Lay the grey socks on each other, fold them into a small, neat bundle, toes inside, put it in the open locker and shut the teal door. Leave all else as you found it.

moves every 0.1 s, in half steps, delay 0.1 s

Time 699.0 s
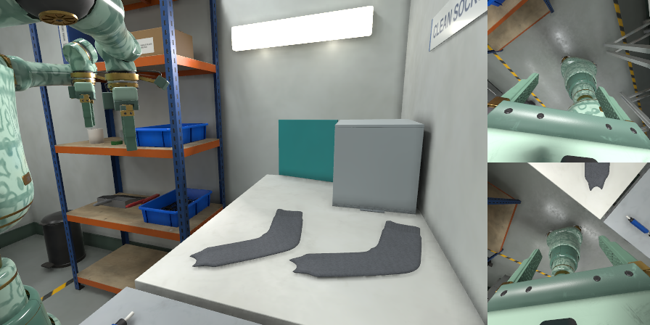C512 R435522410500600500542500409110e446463340 L378513475500600499543499410110e339465536

hold
B501500498
B504499494
R500500500 B508498488
L503500499 B513497482
B517496477
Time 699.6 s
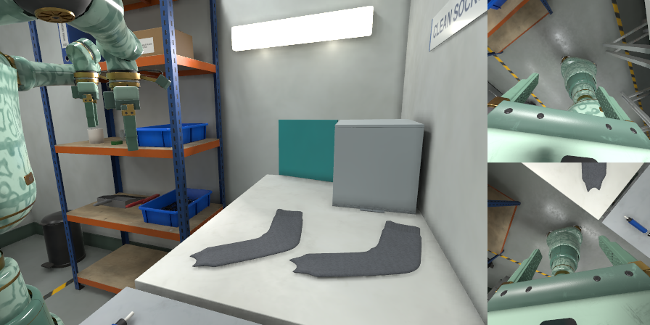C512 R437522408500600500540500408110e447463338 L382513474501600499540499409110e344465536

B520496472
B522495468
B524494464
B525494462
B526494461
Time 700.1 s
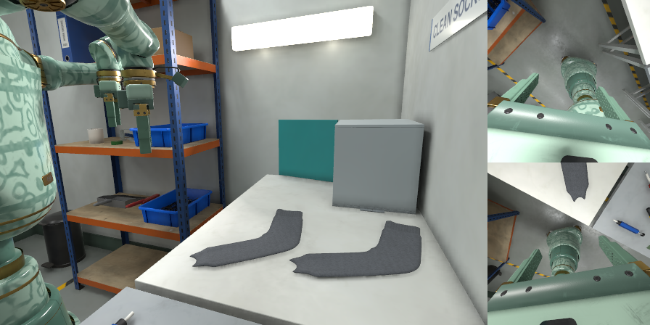C512 R449522398500600500529500404110e450463328 L402513469500600499529499404110e370465536

B527493462
B526493462
B525494464
B523495466
B520495470
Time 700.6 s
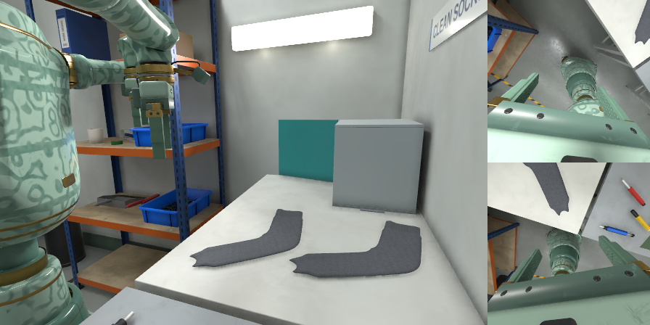C512 R462522384500600500515500401110e453463314 L426513461500600499516499401110e403465531

B517496475
B514497480
B511498485
B506499491
B503501495
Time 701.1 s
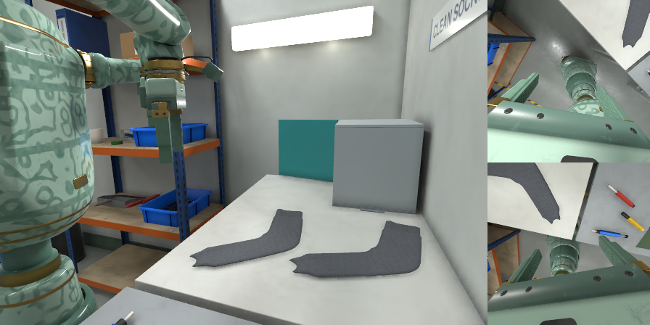C512 R468522375500600500507500400110e454463305 L439514455500600499508499400110e424465526

B503507491
B505518479
B509530465
B514540453
B518548443
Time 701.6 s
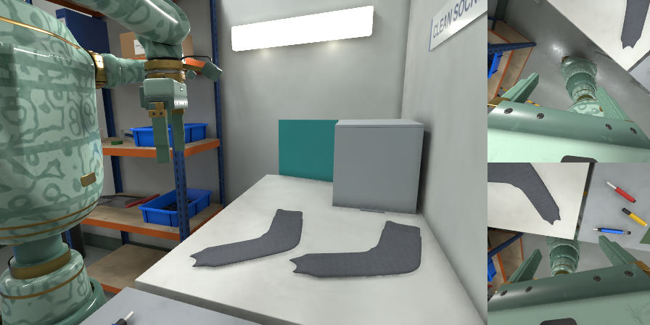C512 R468522376500600500499500400110e449463307 L445513458500600500500500400110e434465530

B520554435
B522558430
B523560427
B522560428
B521557431
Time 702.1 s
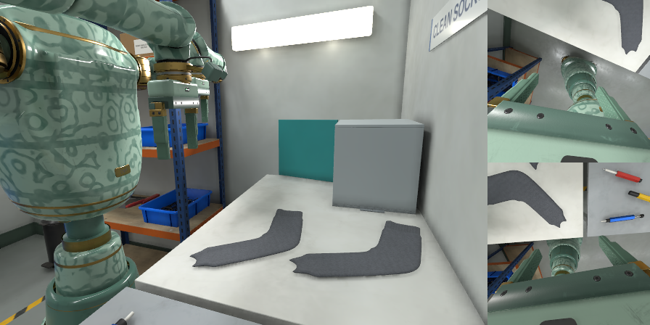C512 R470522383500600500473500404110e435463319 L468513468500600499474499403110e474465539

B519552437
B517545446
B513537456
B509527468
B505516482
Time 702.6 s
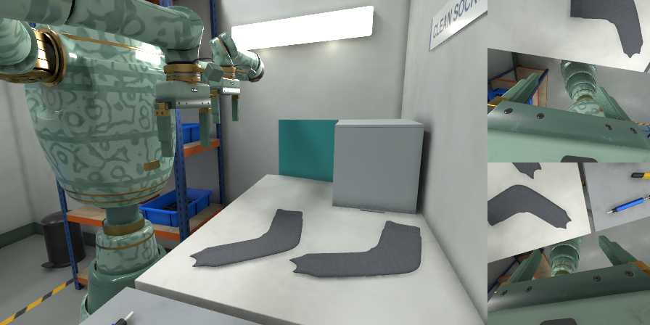C512 R473522387500600500454500411110e424463334 L489514471500600499455499411110e511465539

hold
hold
hold
hold
hold
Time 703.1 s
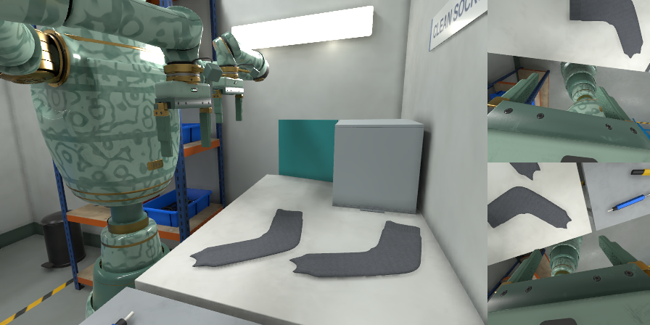C512 R473522387500600500452500412110e423463336 L490513471500600499453499412110e517465539

R500502500 L500502500
R498510499e503504499 L498508499e501508498
R498520499e504514497 L500520500e503518499
R502532501e506526496 L502532501e505530498
R502542501e507534495 L502542501e508538497
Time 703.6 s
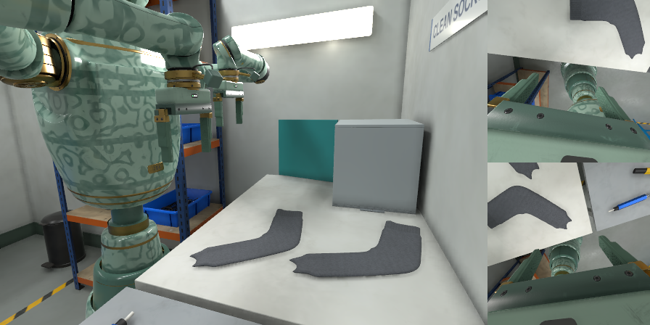C512 R473526387500600500452500412110e423464336 L490517471500600499453499412110e517467539

R500552500e510542494 L501552498501500503500e509544495
R498550499e508542493 L504554497e512546494
R500544500e508542493 L506552496503500504500e512550493
R500542500e510542494 L505550498503500504500e512550493
R500542500501500503500e510542494 L504550497503500504500e512550493
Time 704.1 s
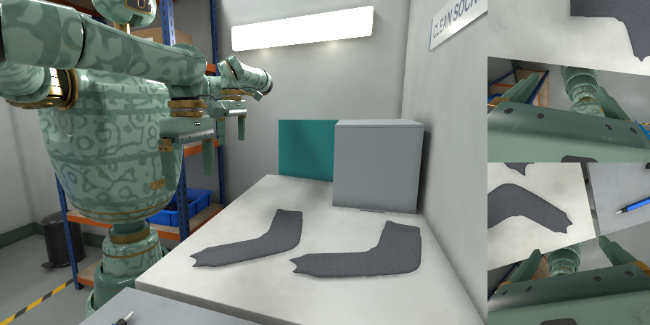C512 R473539387500600500452500412110e426475334 L492531470497600501453500412110e520479537

R498534499e508536493 L504542497501500503500e512544494
R498538499500500500500e508538493 L506546496501500503500e512546494
R499540502e511540492 L505548498503500504500e512548493
R499538502e511540492 L506548496502500505500e512548493
R500540500e511542492 L506552496502500505500e514552494
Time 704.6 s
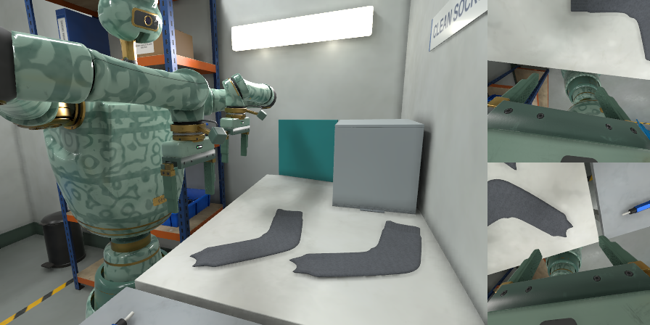C512 R473550387499600501452500412110e428486332 L493544470494600503453500412110e523492535

R500542500e511544490 L505554498502500505500e515556492
R500544500e511546490 L506556496503500504500e515556492
R498542499e511542492 L506554496503500504500e515554492
R497538501e511538492 L504550497502500505500e515550492
R497534501e511538490 L504544497502500505500e515548492
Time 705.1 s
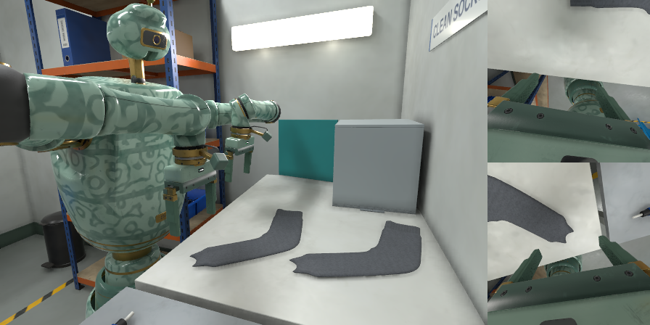C512 R473562387499600501452500412110e431498330 L495560469489599505453499412110e527507533

R499524502e511534492 L504534497503500504500e515544492
R497512501498500499500e507520495 L503520499e510528494
Re502506496
hold
hold
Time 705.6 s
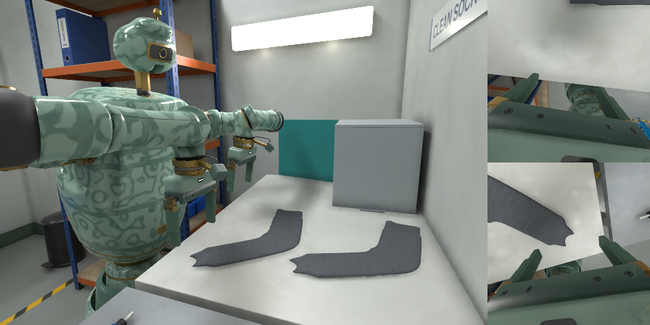C512 R473566388500600500452500412110e433504328 L496566468487599506453499412110e530516532

hold
hold
R509500500500504500492 L514500494499500497492
R519500498500510500485 L533502483496500494485
R535502497500518500500 L559502469494502490500
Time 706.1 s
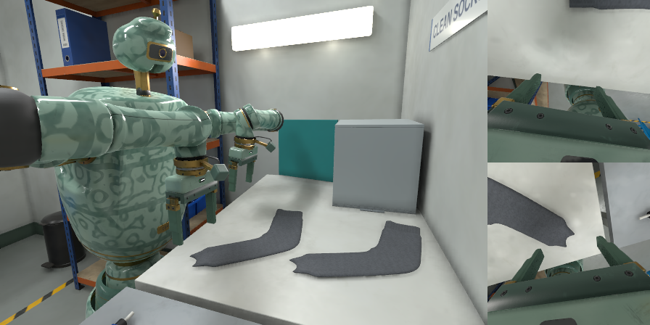C512 R474566387500600500450500413095e434504328 L498566467489599506453500412095e530516532

R548502497501524498492 L582502459493502488492
R555502496501528498500 L596502453491502487500
R557502496500528500493 L602502449490502484493
R558500495500528500500 L602502449489502481500
R558500495501530498492 L603500448489502481492
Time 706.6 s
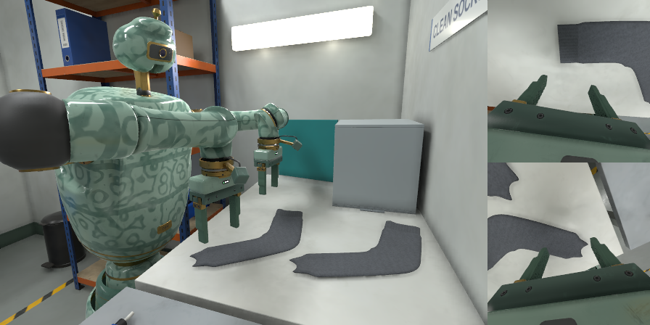C512 R488567386499600500431500427080e440506332 L522567455501600499451499413080e531514529

R558502495501530498500 L603500448488502483500
R558502495498530499492 L605502448488502483492
R558504495498528499500 L606504451489502481500
R558506495501528498493 L605506453489502481493
R558510495501530498500 L605508453489502481500
